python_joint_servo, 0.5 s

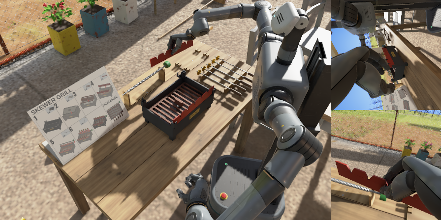R joints 9 93 -9 113 -115 48 -100, 567 -316 199, 31 39 -87, 83 -56 5, 0, tips 17 39 123, 24 54 125, 6 52 124, -13 50 121. L joints 22 125 -75 83 8 100 -21, 360 522 261, 67 -48 -57, 56 83 -4, 34, tips 17 -22 123, 26 -72 125, 6 -72 125, -13 -40 66. Torso joints 611. Base. Camera 322 1004 1165, 14 -66 -73, -98 -20 -1
right.servo_j([0.158, 1.615, -0.149, 1.970, -2.011, 0.833, -1.745])
right.gripper.move(0.000)
right.move_thumb(0.017, 0.039, 0.123)
right.move_index(0.024, 0.054, 0.125)
right.move_middle(0.006, 0.052, 0.124)
right.move_ring(-0.013, 0.050, 0.121)
left.servo_j([0.381, 2.182, -1.303, 1.446, 0.143, 1.748, -0.373])
left.gripper.move(0.034)
left.move_thumb(0.017, -0.022, 0.123)
left.move_index(0.026, -0.072, 0.125)
left.move_middle(0.006, -0.072, 0.125)
left.move_ring(-0.013, -0.040, 0.066)
torso.move(0.611)
base.move(0.000, 0.000, 0.000)

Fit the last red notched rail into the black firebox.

right.servo_j([0.546, 1.292, -0.362, 2.119, -2.288, 1.215, -1.586])
right.move_thumb(0.022, 0.070, 0.107)
right.move_index(0.022, 0.035, 0.115)
right.move_middle(0.006, 0.043, 0.119)
right.move_ring(-0.013, 0.045, 0.119)
left.servo_j([0.380, 2.181, -1.306, 1.445, 0.144, 1.748, -0.377])
left.move_thumb(0.017, -0.021, 0.123)
left.move_middle(0.006, -0.072, 0.124)
